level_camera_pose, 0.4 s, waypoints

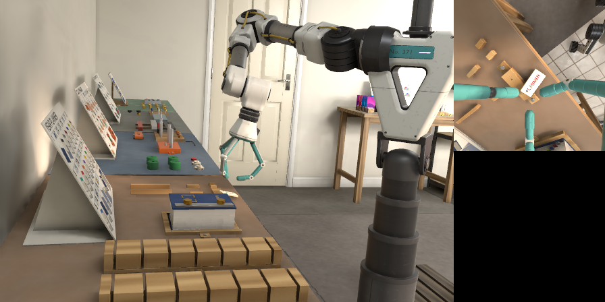R 25 382 1412, -23 97 -6, 51 7 -86, 37, tips 0 -25 167, 22 12 167, -22 13 168. Base. Camera 1222, 1 19 98, 100 -6 0
R506595603477597494551507414037t500500500i500500500m500500500 B500500500

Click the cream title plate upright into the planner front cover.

R507599603476597494549507413041t500497500i503502500m497501500
